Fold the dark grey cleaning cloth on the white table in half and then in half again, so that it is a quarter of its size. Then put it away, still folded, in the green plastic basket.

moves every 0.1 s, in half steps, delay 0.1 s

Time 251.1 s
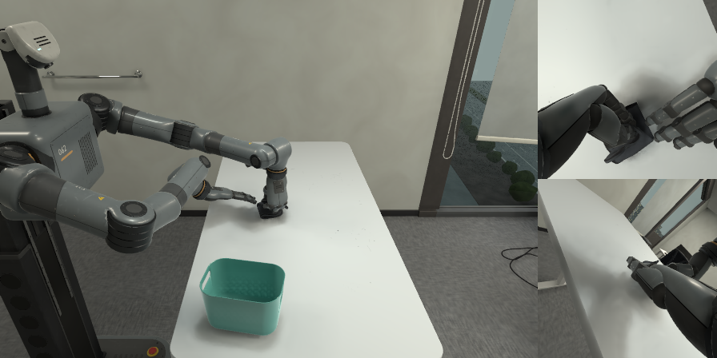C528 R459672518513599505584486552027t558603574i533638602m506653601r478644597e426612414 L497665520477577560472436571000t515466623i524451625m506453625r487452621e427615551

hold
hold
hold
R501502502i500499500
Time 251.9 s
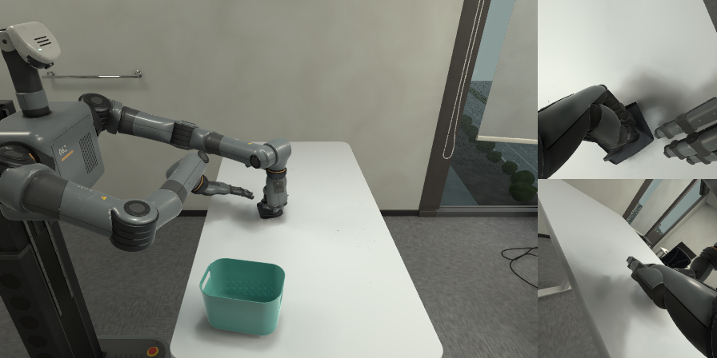C528 R458671520512599507585486551026t558603574i533637604m506653601r478644597e426612415 L497665521477577560472436571000t515466623i524451625m506453625r487452621e426615551

hold
R518502520506502504500
R535506536510504506500
R539514535511506508500
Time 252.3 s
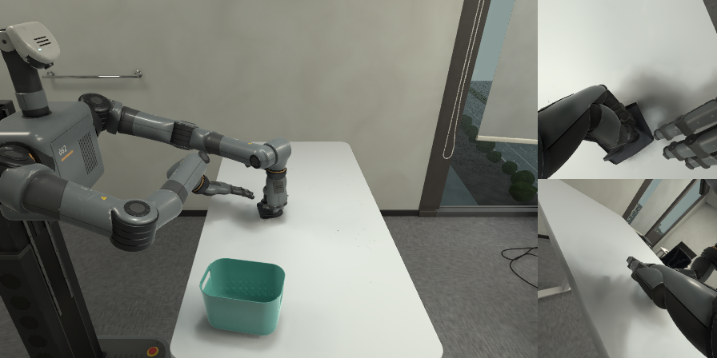C528 R460671523510599510586486550027t558603574i533640600m506653601r478644597e426613418 L497665520477577560472436571000t515466623i524451625m506453625r487452621e426615551

R534520524512504506500i500499500
R521530512508502503500i500503496
R510538502
R502534499
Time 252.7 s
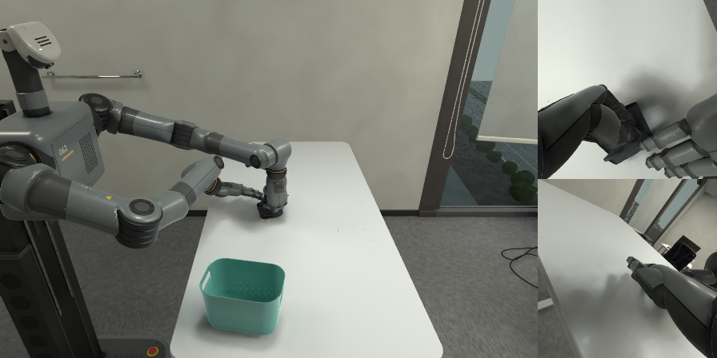C528 R466676528506599515587487547027t558603574i533639602m506653601r478644597e426617422 L497665521477577560472436571000t515466623i524451625m506453625r487452621e426615551

R500524500 L500500500501502502500
R497514499i500499500 L495500498501510502500
R497508499i500503496 L490500494500520500500
L486500493500524500500
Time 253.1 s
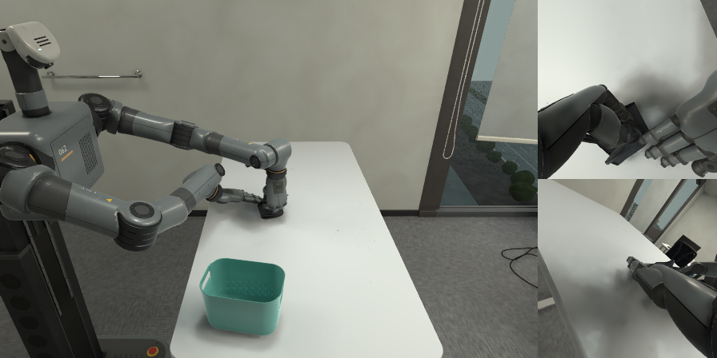C528 R466681528508598516587486546027t558603574i533638602m506653601r478646594e425618422 L497665520480576561476435573000t515466623i524451625m506453625r487452621e426616552

Rr500497504 L486500493500526500500
L488500494500524500500
Rr500496505 L489500496500518500500
Ri500499500r501495505 L494500496500510500500
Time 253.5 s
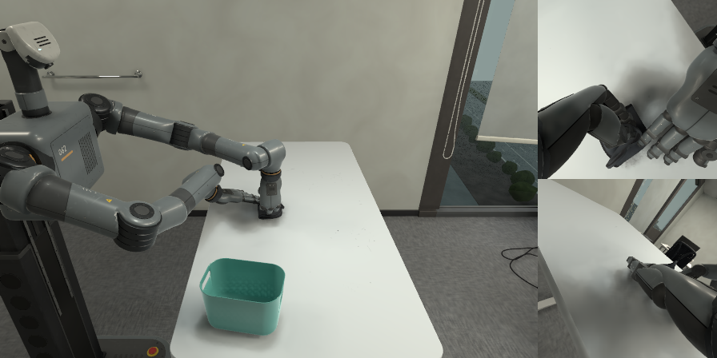C528 R466681528508598516587485546027t558603574i533640600m506653601r478646594e425618422 L494666519491576564490435576000t515466623i524451625m506453625r487452621e425617555

Ri500503496r501495506
hold
hold
Rr501495506
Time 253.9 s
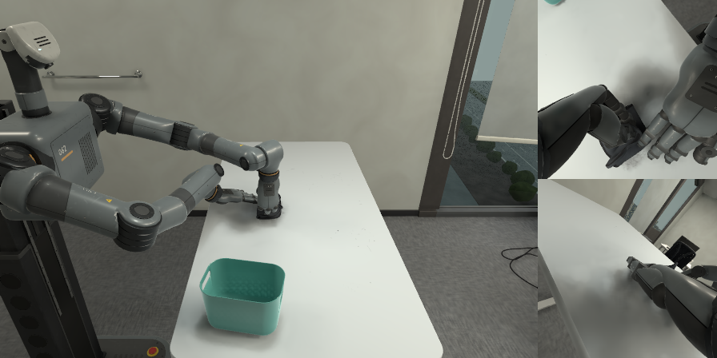C528 R466681528508598516587485546027t558603574i533640600m506653601r478645596e425618422 L494666519493576564492435576000t515466623i524451625m506453625r487452621e425617555

Ri500499500 Lt505470488i499517492m500506496r500497500
L501498497t503489496i500499499m500491500r499489501
Rr501495506 L500498496t502512501i502481502m500478501r498477502
Ri501505494 L499498494t501521501i502474500m500476500r498477500
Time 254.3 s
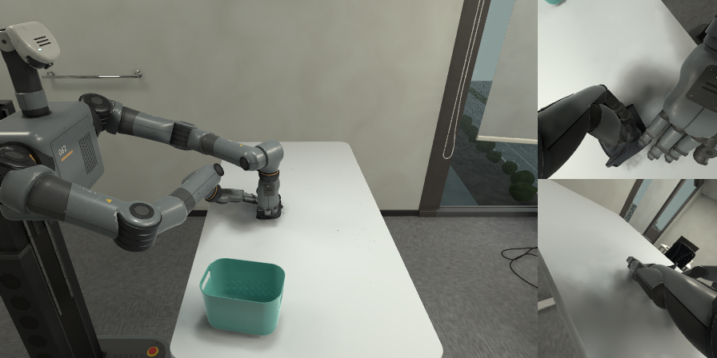C528 R467680528509598516587485546026t558603574i533637604m506653601r478645597e425618422 L494666519493576564492435576002t516463622i524445625m506444625r486442622e425617555

Rr501495505 L501498493t501524501i502475499
Lt500513500i501486499m500487500r499491499
Rr501494505 L501502497m500490499r499493499
L501502497i500496500m500491500
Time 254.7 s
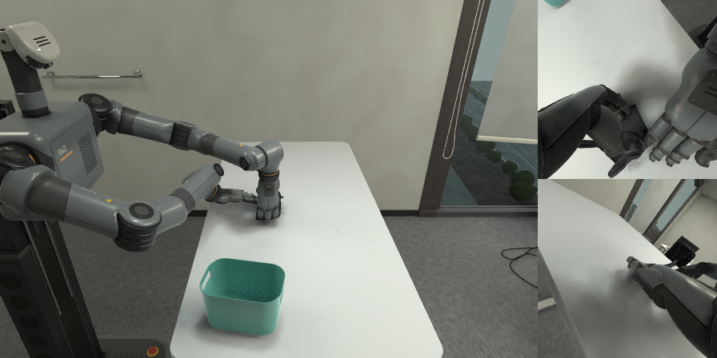C528 R467680528509598516587485546027t558603574i533640600m506653601r478644597e425618422 L494665518493576564492435576044t517485624i526424625m506425624r485424621e425617554

Ri500499500 L500502496t500499500i500495500m500492500r500497500
Ri500503496 L501502493t500499500
L501504493i500495500m500494501
L500504496
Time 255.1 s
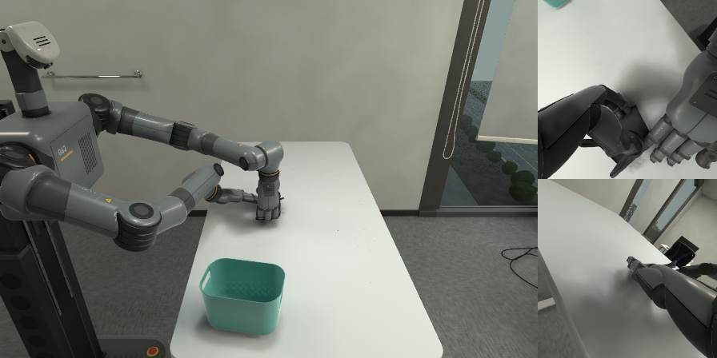C528 R467680528509598516587485546027t558603574i533639601m506653601r478644597e425618422 L494665517493576564492435576046t517485624i526423624m506421624r485421621e425617553

Rr501496506 L501504493496500500500
Ri500499500 L501504488487500500500
Ri500503496 L501504484479500499500i500496500m500496501
Rr501495505 L501502484472500498500i500499500m500499501
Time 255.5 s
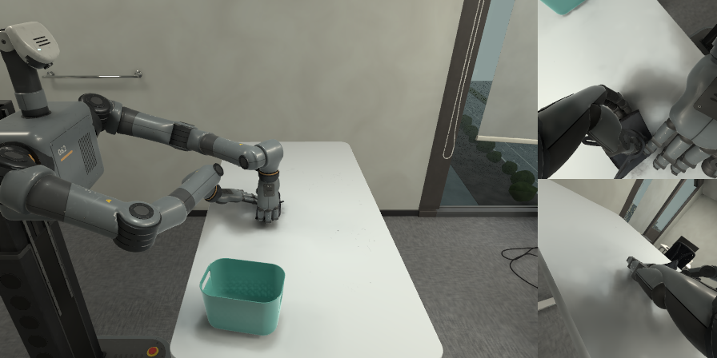C528 R466680527509598516587485546026t558603574i533638602m506653601r478644597e425618422 L494665514494582558491442581050t517485624i527419624m506417625r485421621e425618554

Rr501496504 L502500481470500497500t500496500i500502500m500501500r500503500
Rr501495504 L502498477468502498500t500492499i500505500m500503499
L501496471471504499500t499500500i500500501m500501499r500501500e491508513
Ri500499500 L502494468475504499500t500503500i500501500m500503500r500498500
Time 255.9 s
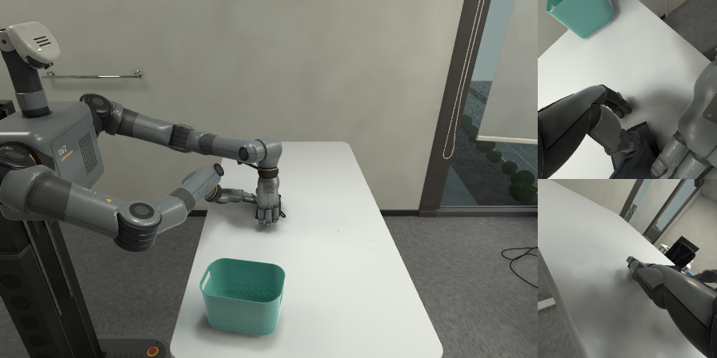C528 R467680528509598516587485546027t558603574i533640600m506653601r478644596e425618422 L494665508497593537492463592043t517480623i526422625m506419624r485423621e422621558

Ri500503496 L501482471477504498500
Rr501495506 L500464476475504499500
L501450493478504500500m500501500
L502440508479502499500t500501500
